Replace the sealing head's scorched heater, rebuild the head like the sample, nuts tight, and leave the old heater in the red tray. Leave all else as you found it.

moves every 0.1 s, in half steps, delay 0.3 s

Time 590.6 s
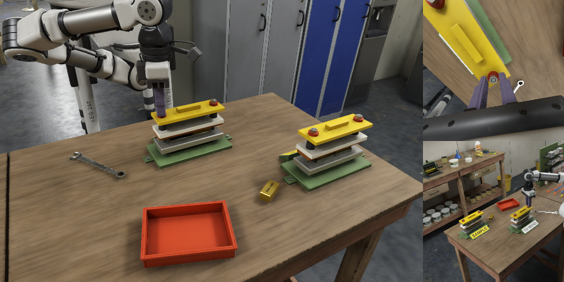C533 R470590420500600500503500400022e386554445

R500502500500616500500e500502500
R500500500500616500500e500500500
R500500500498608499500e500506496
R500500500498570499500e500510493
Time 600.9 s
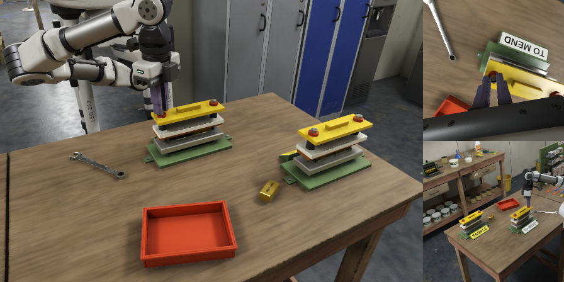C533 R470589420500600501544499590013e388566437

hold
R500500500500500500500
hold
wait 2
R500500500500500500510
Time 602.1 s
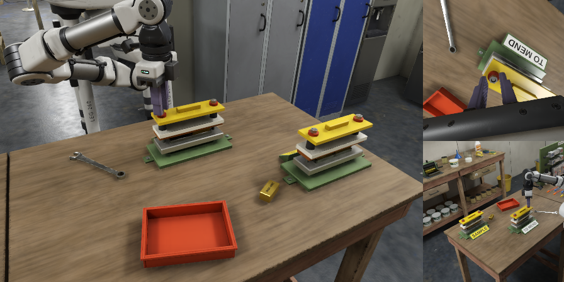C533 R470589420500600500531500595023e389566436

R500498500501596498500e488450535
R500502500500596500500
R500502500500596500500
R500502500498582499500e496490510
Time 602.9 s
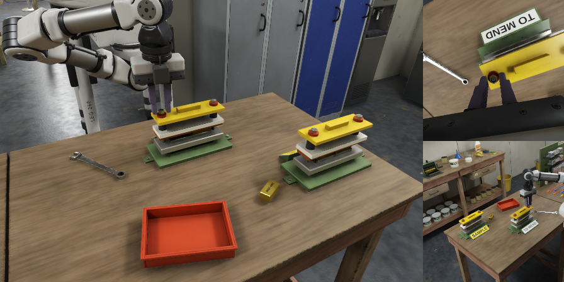C533 R470589420500600500596500526022e386554445

hold
hold
hold
hold
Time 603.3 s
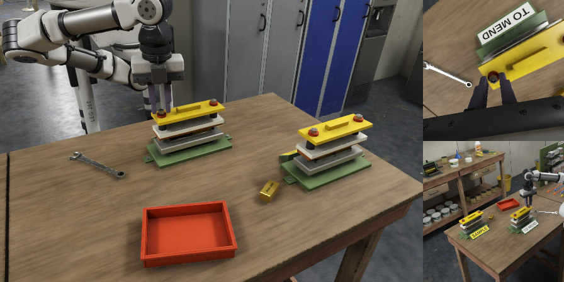C533 R470589420500600499598500520022e386555444

hold
R499500502500498500500
R499498502500468500500
R499496502502430501500
R499496502502408501500
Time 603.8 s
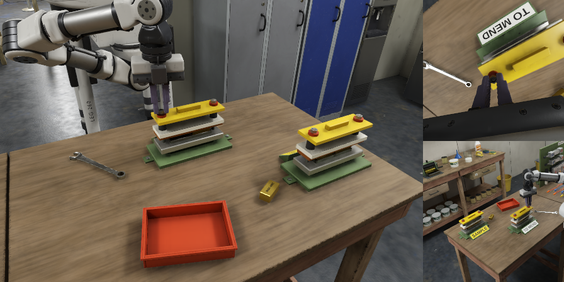C533 R470589419500600499598500520013e386555444

R499494502502404501500e513544468
R499494502500432500500
hold
R499494502500494500500
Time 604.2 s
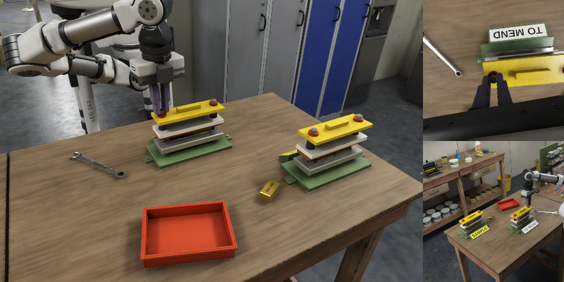C533 R470589420500600500577500564013e387562440

hold
hold
R499494502500464500500e501502498
R499494502500432500500e503498499
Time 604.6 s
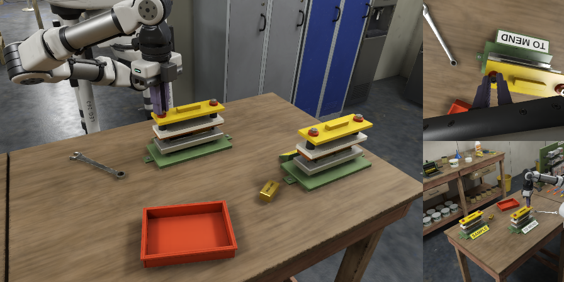C533 R470589420500600500560500580013e388566437

R499494502500444500500
hold
hold
hold
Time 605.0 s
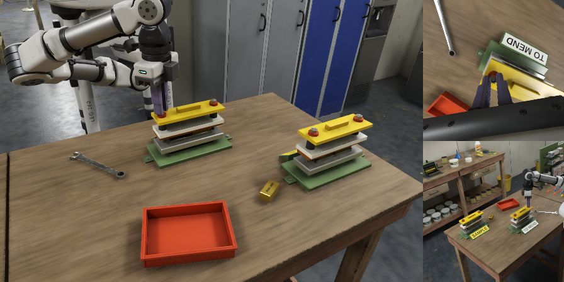C533 R470589420500600500535500594013e388566437

R499500502500500500500
hold
hold
hold
R500500500
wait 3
R500500500500500500510
R500500500500500500509
hold
hold
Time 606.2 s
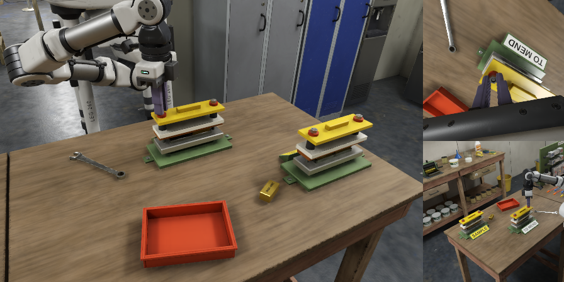C533 R470589420501600500531500595013e388567436

R500500500500510500500
R499498502500544500500
R499496502500576500500
R500498500500592500500e492450533
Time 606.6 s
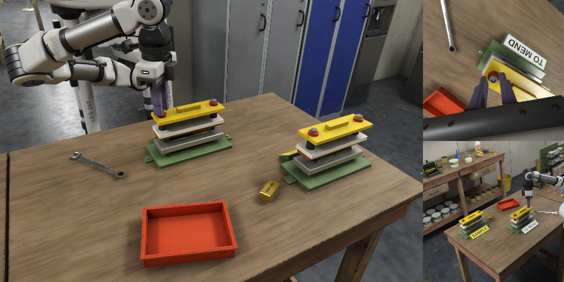C533 R470589420501600500531500595022e388567436

R500500500500596500500
R500502500500598500500
R500502500501588498500e497482512
R500502500501554498500
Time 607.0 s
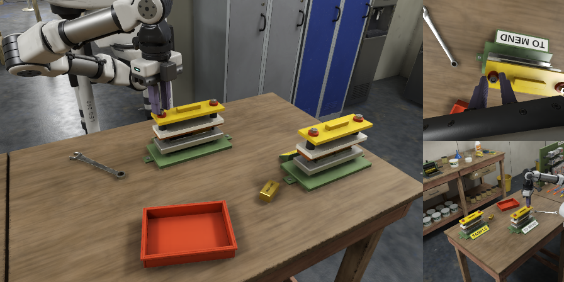C533 R470589420500600500569500572022e387560440

hold
R500500500
hold
R500500500500500500487
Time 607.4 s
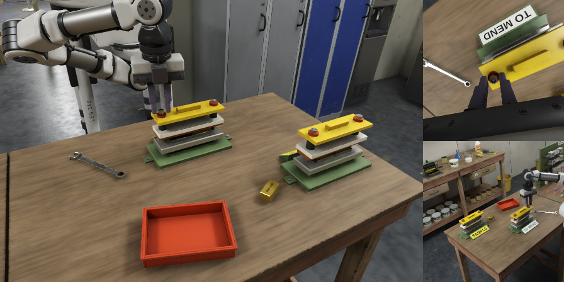C533 R470589420500600500598500522022e386555444

hold
hold
hold
hold
hold
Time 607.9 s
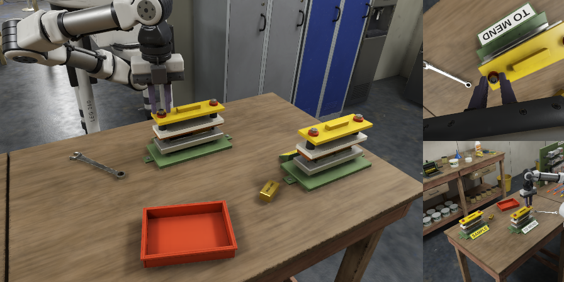C533 R470589420500600500598500521019e386555444

R500498500500490500500
R500498500500450500500
R500496500500408500500
R500494500500388500500
R500492500499394502500e511536474
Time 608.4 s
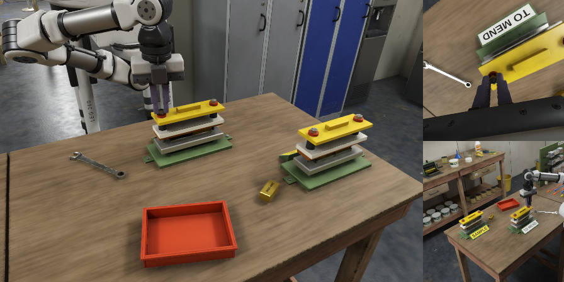C533 R470589420500600500597500523013e386555444

R500492500500434500500e505510491
hold
hold
R500492500498496499500
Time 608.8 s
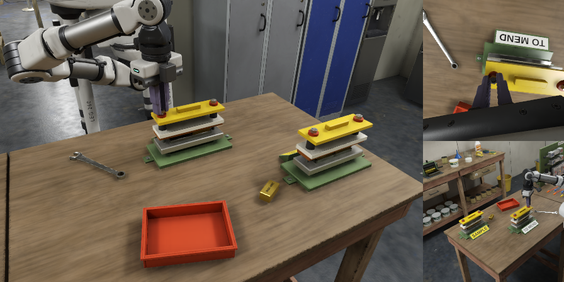C533 R470589420500600500559500581013e388565437

R500492500498476499500
R500492500500460500500
R500492500500468500500
hold
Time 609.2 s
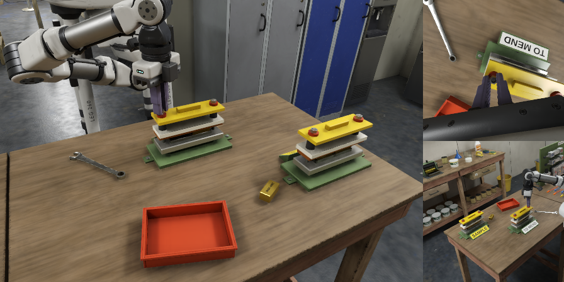C533 R469589420500600500549500587013e388566437

hold
hold
R500500500500500500500
hold
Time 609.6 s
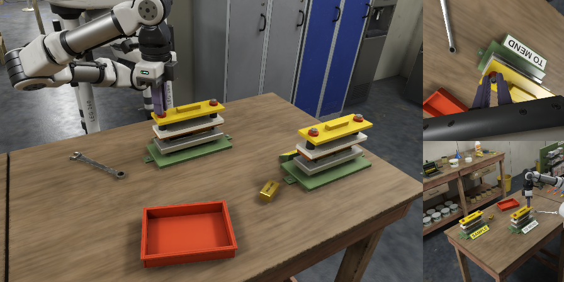C533 R470589420500600500531500595013e389569435

hold
hold
R500500500500500500510
R500500500500500500509
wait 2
R500498500500514500500
R500496500500550500500
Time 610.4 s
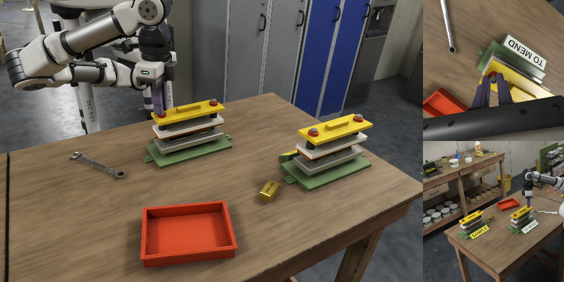C533 R470589420500600500531500595021e389569435

R500496500498582499500
R502500501498594499500e487450532
R500502500500596500500
R500502500501596498500
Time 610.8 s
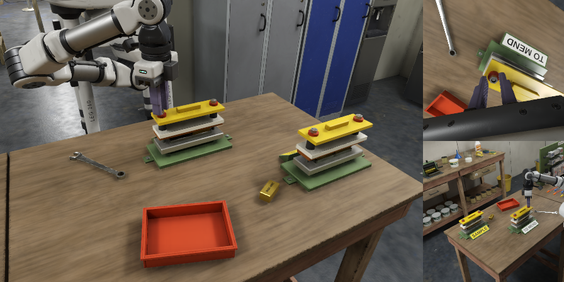C533 R470589420500600500545500589022e389567436

R500502500501582498500e495460532
R500500500500546500500
R500500500500516500500
R500500500
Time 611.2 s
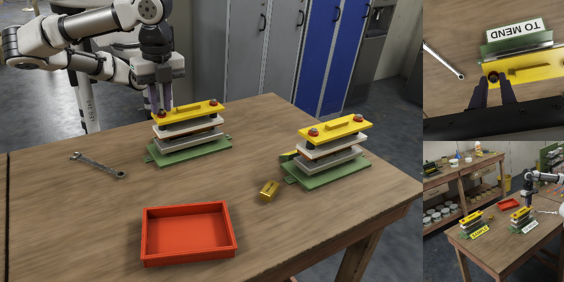C533 R470589420500600500591500541022e387557442

hold
R500500500500498500487
hold
hold
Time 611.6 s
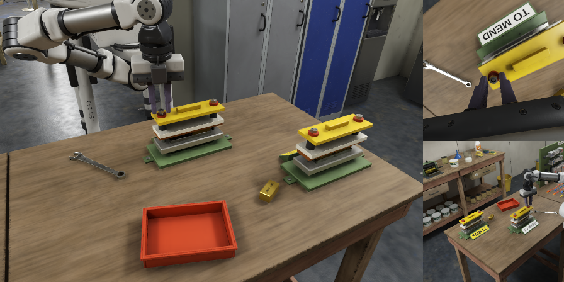C533 R470589420500600500598500520022e386554445

hold
hold
hold
R500500500500488500500
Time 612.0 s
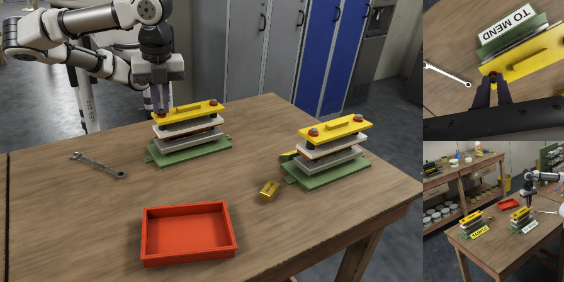C533 R470589420500600500598500521013e386554445

R500500500500454500500
R500498500500426500500
R500498500500414500500e507542469
R500496500500412500500
R500496500499412502500
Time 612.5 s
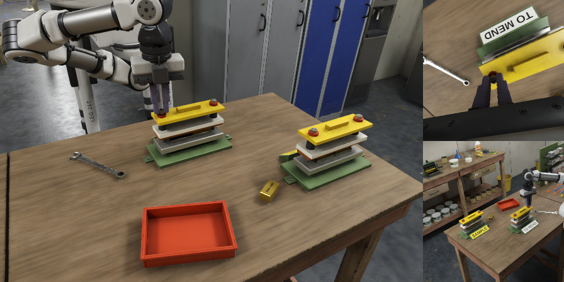C533 R470589420500600500594500534013e386556443

R500498500499424502500
R500498500500458500500
hold
hold
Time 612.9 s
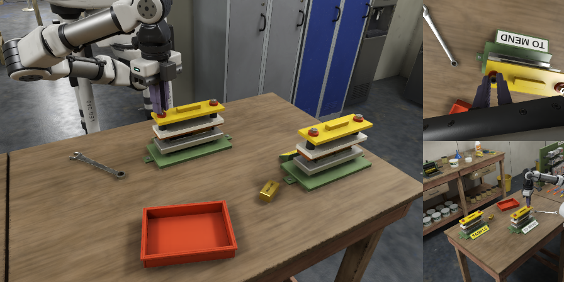C533 R469589420500600500556500583013e388565437

R500500500500500500500
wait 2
R500494500e500490504
R500486500500504500500
R489470498500526500500
R479460496500554500500
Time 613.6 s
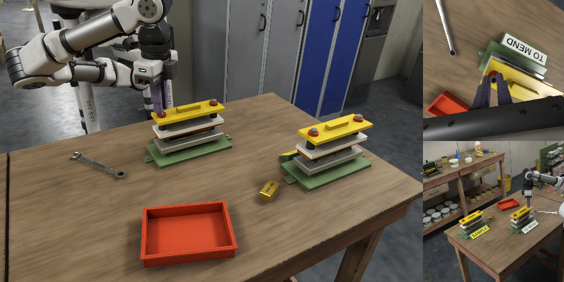C533 R470588420500600500539500592013e389568435

R462468493500584500500e469452547
R450486490500604500500e456454560
R443508489500612500500e451462564
R448524489500614500500e455490547
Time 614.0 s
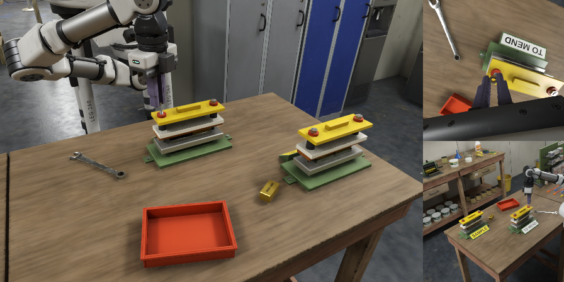C533 R467583419500600500556500583013e388563438

R454536491498614499500e459514529
R457544490499614497500e463522522
R463548491501614498500e465518523
R469550493500614500500e470516522
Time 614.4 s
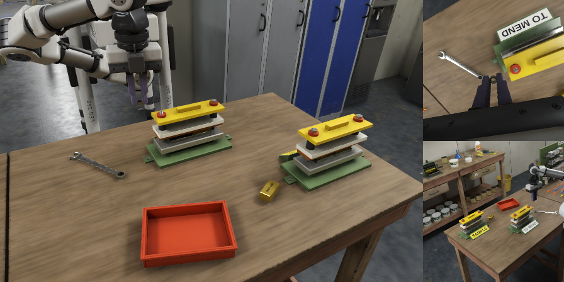C533 R457583417500600500598500520013e379556450

R475554494500614500500e476512520
R479556496498616499500e476518516
R482558496498616499500e480506521
R486560496500614500500e483508516
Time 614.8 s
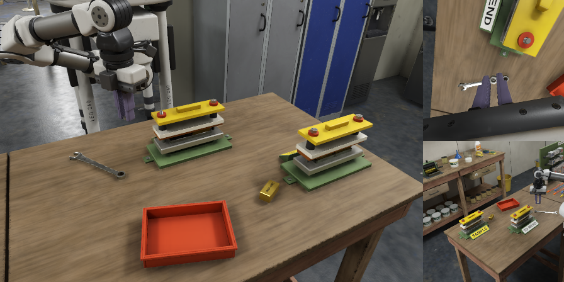C533 R449593415500600500581500442013e372560455

R489558498500612500500e488508512
R494558499499606497500e488518504
R496558500498580499500e486532496
R497556498500550500500e488532493
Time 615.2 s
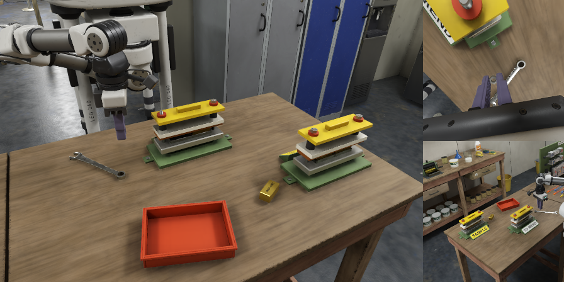C533 R445606415500600500512500401013e368562458

R499544497500522500500
R500528500
hold
R500504500
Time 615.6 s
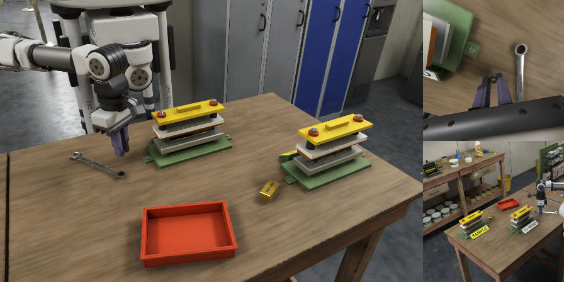C533 R444618414500600500455500411013e365567458

hold
hold
R500500500
hold
hold
hold
R500500500500500500511
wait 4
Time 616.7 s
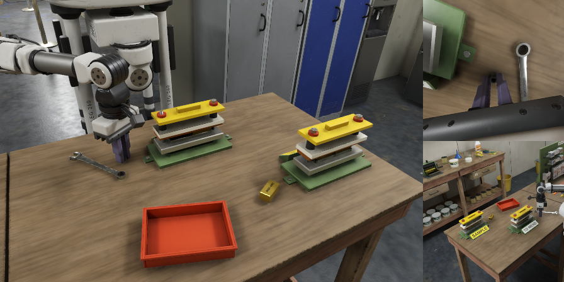C533 R444621414500600500453500412013e365568458

hold
R500496500
R500488500
R500470500500506500500
R504440500500520500500
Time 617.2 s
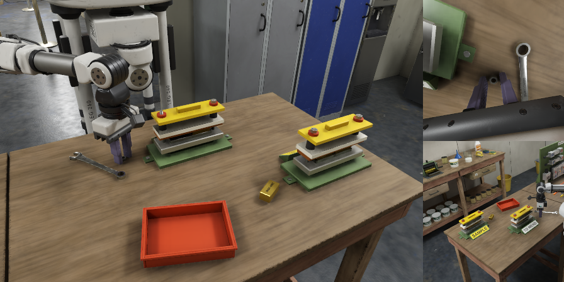C533 R444621414500600500453500412024e365568458

R511412505500536500500e516458505
R523394509500552500500e523470489
R534392514500560500500e532478475
R551400520500564500500e543478463
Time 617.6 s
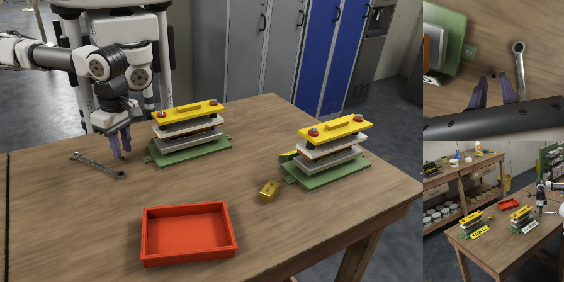C533 R444615414500600500447500415024e366565459

R566410526500564500500e555476456
R582424531501564498500e565468455
R593440536501564498500e572460462
R603458539500564500500e580454469
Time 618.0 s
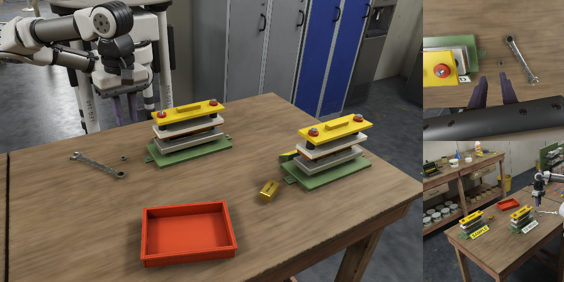C533 R451593417500600500418500443024e372559454

R608474542500564500500e584468462
R610490542501566498500e589488451
R609504541499566497500e592506446
R604518537498564499500e592508453
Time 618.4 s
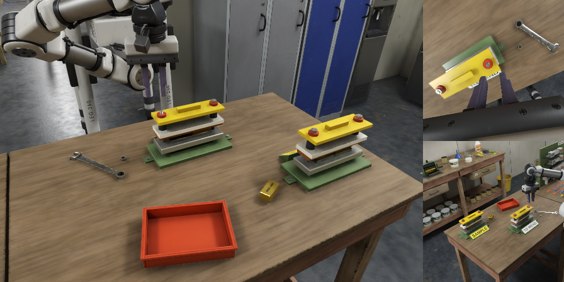C533 R469579424500600500401500486024e387551446

R590528534500558500500e580510462
R563530524501546498500e553512474
R534528514501530498500e526508488
R513516506501514498500e507502497
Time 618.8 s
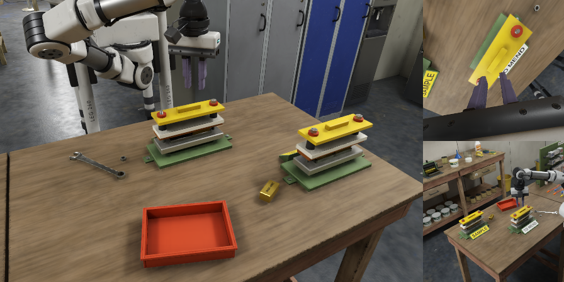C533 R492580433500600500405500532024e407550437

Re501500498
hold
hold
R500510500
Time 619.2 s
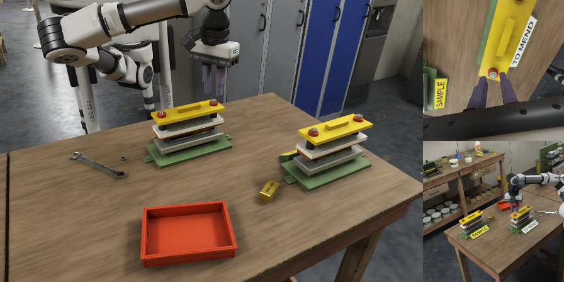C533 R501585436500600500415500553024e414551433

R500522500
R500528500
R499524497
R500514500
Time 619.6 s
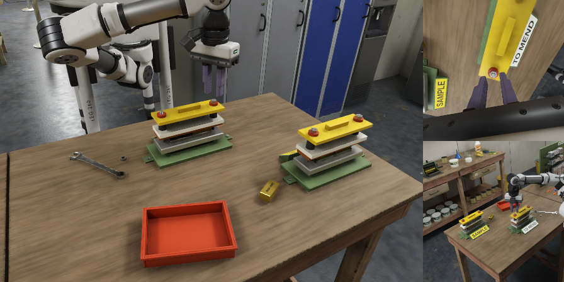C533 R501585436500600500415500553024e414551433

hold
R500500500
hold
R500500500500500500476
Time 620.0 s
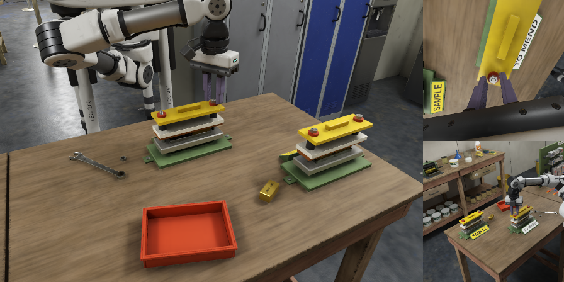C533 R501590436500600500415500553024e413553432

R500500500
hold
hold
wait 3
R500500500500490500500
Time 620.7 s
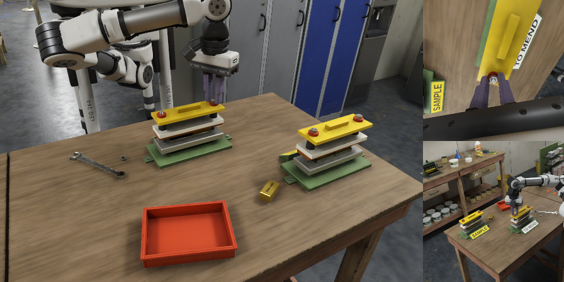C533 R501590436500600500415500553013e413553432

R500500500500478500500
R500500500500468500500
R500500500500460500500
R500500500499448502500
